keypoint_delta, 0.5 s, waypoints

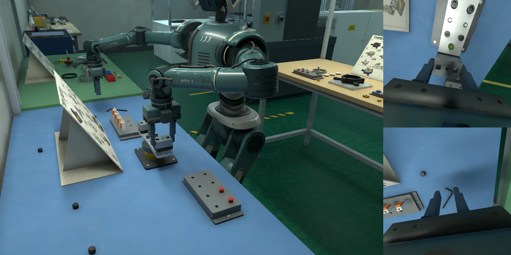R -449 449 1394, 0 100 -1, -43 1 90, 30. L -92 447 877, -1 100 0, 89 1 45, 56. Base. Camera 556, 0 42 91, 100 -1 0

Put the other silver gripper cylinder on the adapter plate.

R500500500 L500515500491499496508499505 B500500500
